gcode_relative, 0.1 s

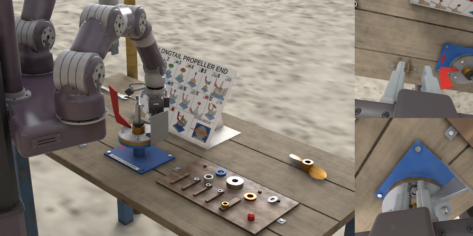R 429 123 107, 0 0 -100, -42 -91 0, 14. L 401 414 307, 0 0 -100, 26 -96 0, 30. Base. Camera -368 -1419 945, 45 79 -42, 87 -50 0

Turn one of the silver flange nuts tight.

T1 G91 G1 X-1.2 Y-0.5 Z0.0 A0.0 B0.0 C-12.9 S0.1
